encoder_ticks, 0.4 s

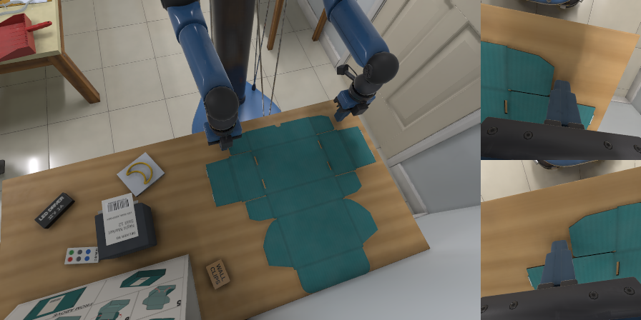R joints -4 -2 93 0 -91 5, 420 -190 32, 0 1 -100, 1 100 1, 0. L joints -1 -2 94 0 -92 0, 424 210 36, 0 0 -100, 1 100 0, 0. Torso joints 785. Base. Camera 712 -263 699, -32 15 -93, 29 95 6
2001,2023,3110,2052,1008,2100,0,2040,2028,3113,2051,1001,2052,0,785,0,0,2048

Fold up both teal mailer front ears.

1997,2026,3066,2049,1053,2104,0,2037,2031,3062,2049,1052,2054,0,785,0,0,2048
